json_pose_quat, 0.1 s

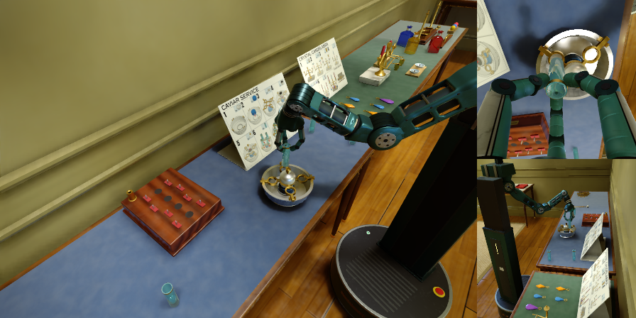R 417 -392 191, 0 0 -100, 38 93 0, 22, tips 0 -19 152, 17 10 152, -17 10 152. Base. Camera 943 159 788, -38 -65 -66, -84 54 -4
{"arm": {"position": [0.417, -0.392, 0.191], "rotation": [0.001, -0.192, -0.981, 0.000], "gripper": 0.022, "thumb": [0.000, -0.019, 0.152], "index": [0.017, 0.010, 0.152], "middle": [-0.017, 0.010, 0.152]}, "base": [0.000, 0.000, 0.000]}

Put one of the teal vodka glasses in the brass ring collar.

{"arm": {"position": [0.418, -0.393, 0.173], "gripper": 0.007, "thumb": [0.000, -0.011, 0.149], "index": [0.006, 0.004, 0.147], "middle": [-0.005, 0.003, 0.147]}}
